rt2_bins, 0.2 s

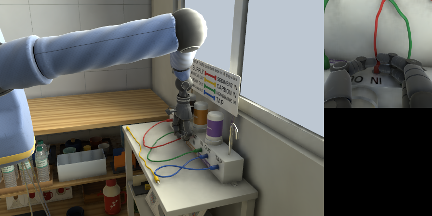R 795 -123 48, 0 0 -100, 15 99 0, 2, tips 0 -15 160, 15 6 159, -15 13 160. Base. Camera 111 -1188 641, 45 83 -33, 88 -48 0

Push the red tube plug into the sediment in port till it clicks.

0 127 128 130 128 128 129 234 128 114 135 128 143 132 128 142 132 128 128 128
